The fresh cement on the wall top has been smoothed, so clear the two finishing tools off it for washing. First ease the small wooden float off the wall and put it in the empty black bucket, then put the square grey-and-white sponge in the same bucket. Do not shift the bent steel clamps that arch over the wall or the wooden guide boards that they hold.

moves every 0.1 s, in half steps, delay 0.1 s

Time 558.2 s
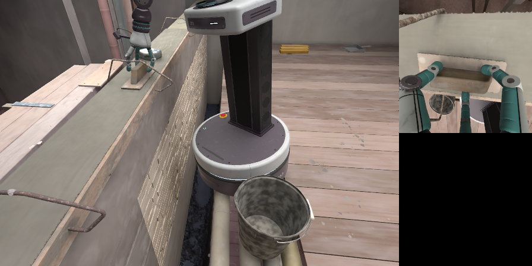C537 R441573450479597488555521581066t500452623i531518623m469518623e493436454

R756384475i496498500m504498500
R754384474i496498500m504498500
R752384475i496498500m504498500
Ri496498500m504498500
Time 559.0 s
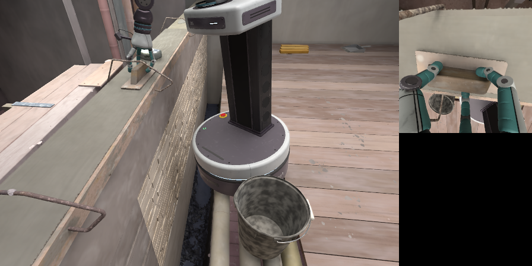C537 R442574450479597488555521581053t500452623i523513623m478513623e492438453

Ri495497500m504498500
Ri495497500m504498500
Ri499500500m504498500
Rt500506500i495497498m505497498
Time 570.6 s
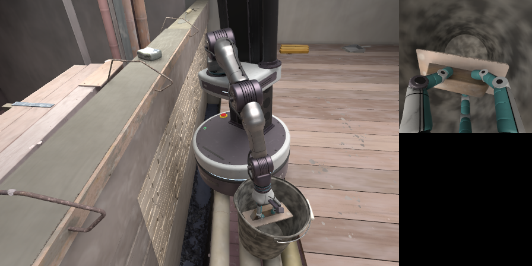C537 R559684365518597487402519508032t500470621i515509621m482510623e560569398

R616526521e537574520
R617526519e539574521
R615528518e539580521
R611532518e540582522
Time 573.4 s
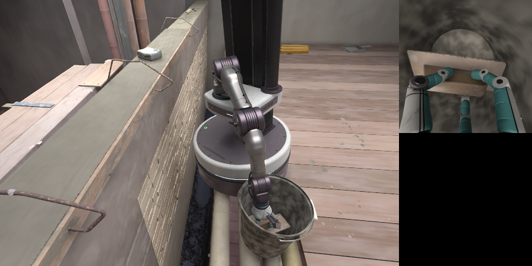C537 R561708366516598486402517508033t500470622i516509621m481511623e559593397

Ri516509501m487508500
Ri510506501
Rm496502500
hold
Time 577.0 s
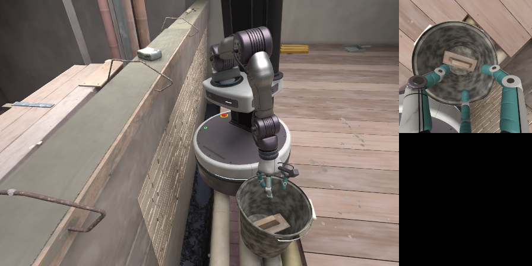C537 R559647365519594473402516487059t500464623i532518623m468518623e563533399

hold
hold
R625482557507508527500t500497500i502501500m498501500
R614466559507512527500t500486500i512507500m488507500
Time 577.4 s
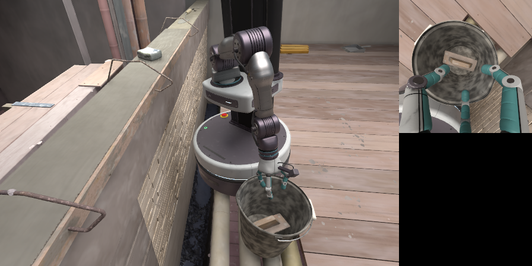C537 R558646365519594473402516487060t500463623i532518623m468518623e562532399

R602444564507516527500t500474500i522513500m478513500
R593428566507520527500t500474500i523514500m477513500
R588410567507522527500
R586396566507524527500
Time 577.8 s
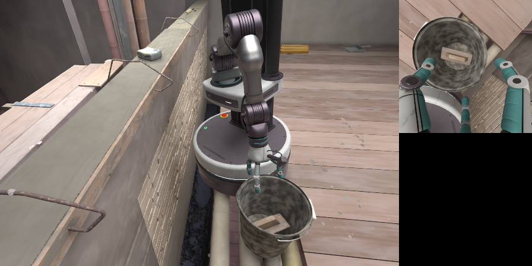C537 R549636369518594472402516494111t500437624i554531624m447531624e557522403

R589386566507524527500
R598382562507524527500t500499500
R609380556507526527500
R618378553508526526500
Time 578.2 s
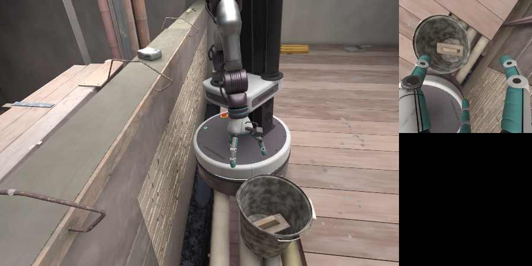C537 R531615377514594468401516505119t500433623i558533623m443533623e548503418

R628374547509526527500
R636372538509526527500
R641372529508528526500
R645372520509530524500
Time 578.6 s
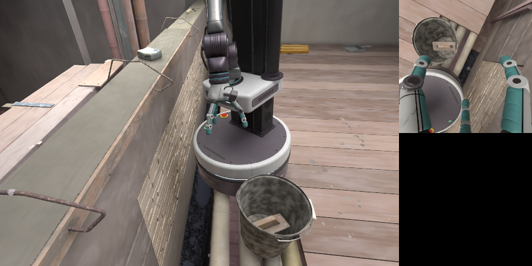C537 R515593387509593464403515517119t500433623i558533623m443533623e544489441

R646374509511530525500
R644374498511532525500
R638376488512534523500
R631376476512538523500
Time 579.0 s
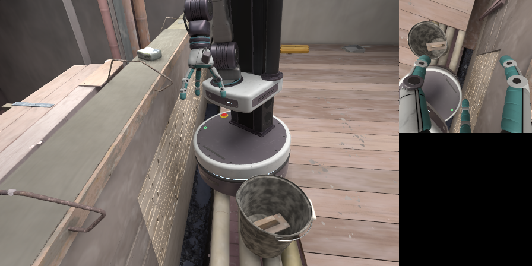C537 R496569399499592461407514535119t500433623i558533623m443533623e548484467

R621376466512540523500
R611368460508542526500
R595358459504546528500
R581350463502548532500
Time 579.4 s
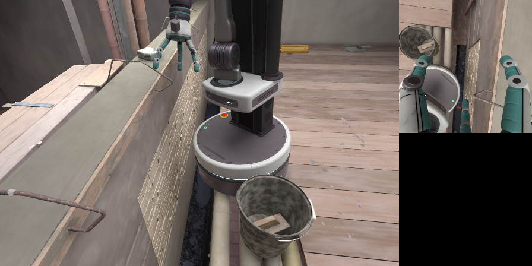C537 R481556410490592463415511552119t500433623i558533623m443533623e552484473

R567346470500550535500
R552340480498552538500
R541338494497554543500
R532336510497554547500
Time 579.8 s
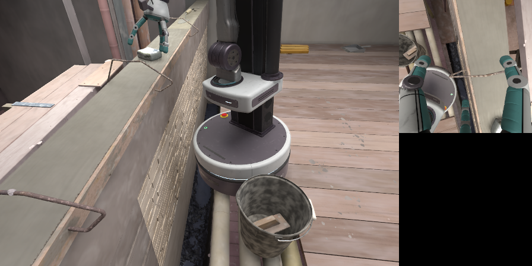C537 R460547428476593471433506574119t500433623i558533623m443533623e555484473

R527330528498552553500
R524320545499550556500
R528308566501550559500
R532296587504548563500
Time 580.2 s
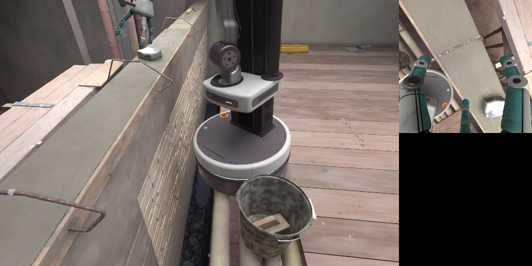C537 R443547450467593485458500591119t500433623i558533623m443533623e553484469

R542284608509544566500
R554276624513542567500
R568274639516542566500
R581276647519540565500
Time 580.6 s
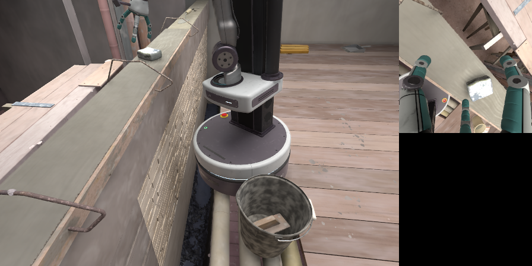C537 R435549481464593503488492599119t500433623i558533623m443533623e546484467

R597284641520534564500
R611292626520526559500
R617294604521518557500
R616292582520512556500
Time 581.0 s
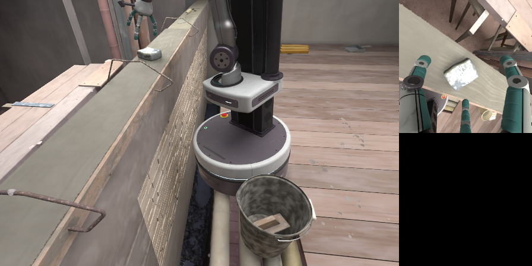C537 R435552500465593514507488599119t500433623i558533623m443533623e544484469

R612288558520506556500
hold
hold
hold
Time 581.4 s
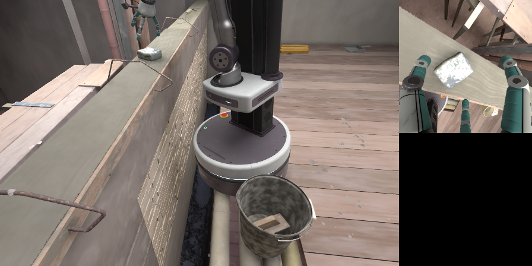C537 R437554505466593517512486598119t500433623i558533623m443533623e543484469

R603286530519498558500
hold
hold
hold
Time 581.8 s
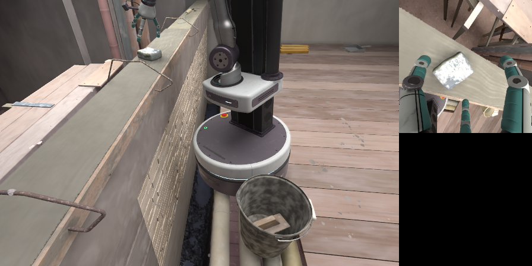C537 R437555506466592517512486598119t500433623i558533623m443533623e543484469

hold
R606296526517496550500t500505500i496498500m504498500
R607318528514496543500
R610342527512496538500t500504500m504498500
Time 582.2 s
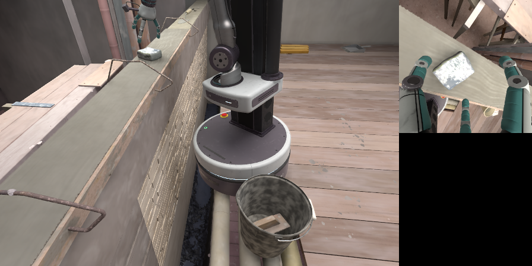C537 R437559506469594516511487598113t500437624i555532624m446531623e542484470

R611358525510498534500t500503500i497498500m504498500
R609364524506498532500t500503500i497498500m504498500
R605364524507498530500i497498500m504498500
R601358522506498532500t500503500i497498500m504498500
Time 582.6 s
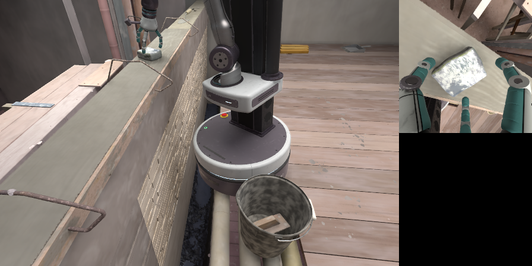C537 R439570506478597512510490599105t500440624i552530624m450529623e538485472

R601350519508498533500i497498500m504498500
R601332519508498537500t500503500m504498500
Rt500503500i497498500m504498500
R604312518510498541500t500503500m504498500
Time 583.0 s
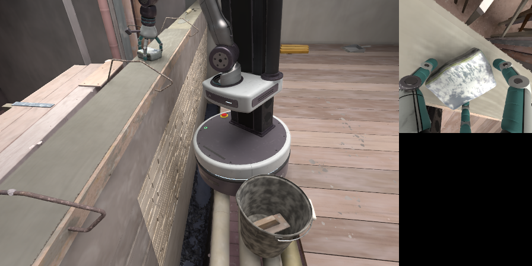C537 R438577506483598510510491599097t500443624i548528624m454527623e532486474

Rt500503500i497498500m504498500
Rt500503500i497498500m504498500
R608308519t500503500m504498500
Rt500503500i497498500m504498500
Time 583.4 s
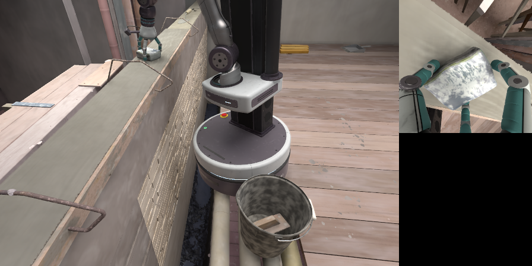C537 R438577506483598510510491599089t500447624i545526624m458524623e532486474

Rt500504500m504498500
Rt500504500i497498500m504498500
Rt500504500i496498500m504497500
Rt500504500
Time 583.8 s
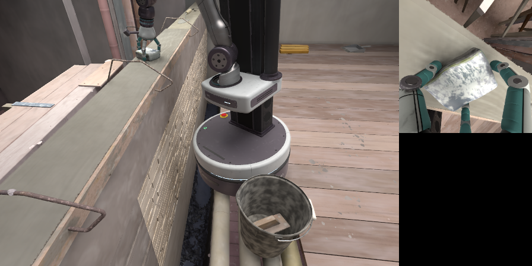C537 R437578505484598511510491599084t500450623i544525623m460523623e532486474

Rt500504500i496498500m504497500
Rt500504500i496498500m501500500
Ri496498500
R613284538514498558500t500499500i496497500
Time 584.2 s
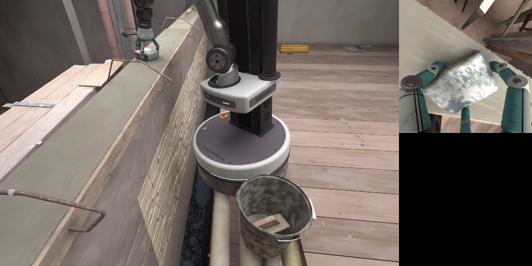C537 R435579505485598511510491599081t500453623i541524623m460523623e532486474

R613284538
Ri496497500m501500500
Rt500502500i498499500m503498500
Rt500506500i495497500m506496500
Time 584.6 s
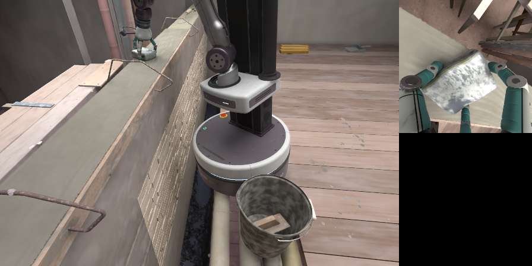C537 R432578506479597513511489599081t500451623i540523623m459524623e532486474

Rt500508500i493496500m509495500
Ri492496500
Rt500506500m508496500
Rt500506500i493496500m507496500
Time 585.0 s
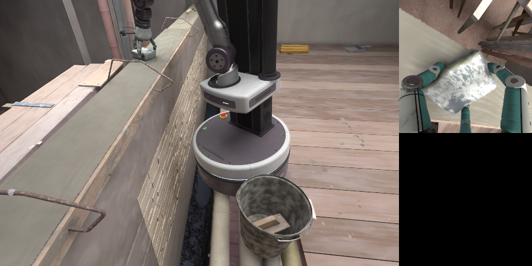C537 R431578506478597513511489599074t500455623i537521623m462522623e532486474

Rm507496500
R639288526t500506499i493496499m507496499
R638270523511496547500t500506499i493496499m508496499
R639244518515494553500t500506500i492496499
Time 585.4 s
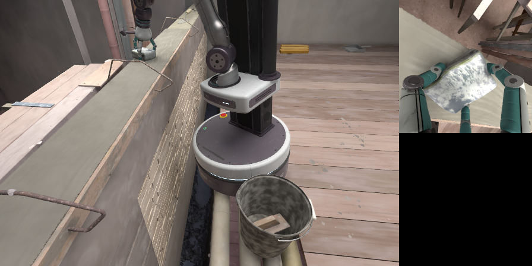C537 R432578506478597513510489599070t500457623i536521623m464521623e532486474

R639212509517492561500t500506500m508495500
R639186498519490570500t500506500i492495499
R636170472520484575500t500506499
R629166445519476577500t500506499
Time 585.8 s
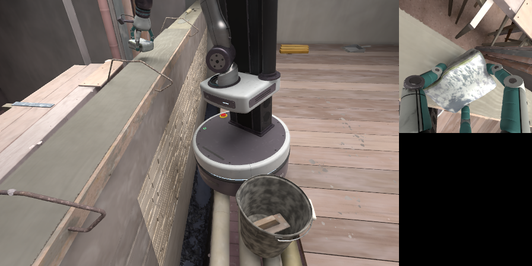C537 R432564501470594515507487599067t500459623i535520623m465520623e540484470

R622176410516468578500t500506499m508495499
R620190379512462577500t500506500i492495499
R624202349506456576500
R631212327501454575500
